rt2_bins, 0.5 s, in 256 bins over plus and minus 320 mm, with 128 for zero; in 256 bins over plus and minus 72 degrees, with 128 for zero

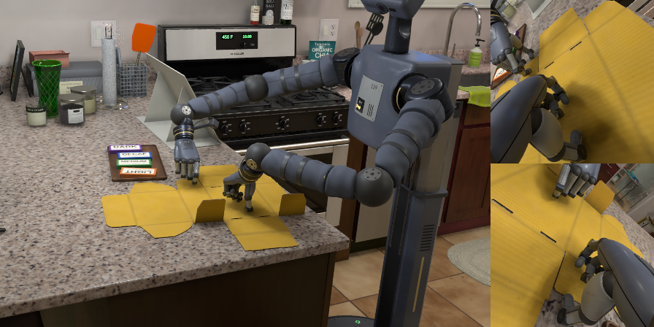R 608 -151 -1, 1 10 -99, 6 99 10, 29, tips 16 16 107, 16 77 108, 6 43 74, -10 40 66, -21 39 59. L 509 49 -1, 2 -1 -100, -11 99 -2, 28, tips 15 -17 106, 16 -76 108, 6 -44 75, -10 -40 66, -22 -39 60. Base. Camera 1047 1562 735, -31 -88 -35, -95 31 6

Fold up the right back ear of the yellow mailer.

0 128 129 135 128 128 128 183 128 129 128 128 128 128 128 128 128 128 128 128 128 128 128 128 128 128 128 128 128 178 128 128 128 128 128 128 128 128 128 128 128 128 128 128 128 128 128 128
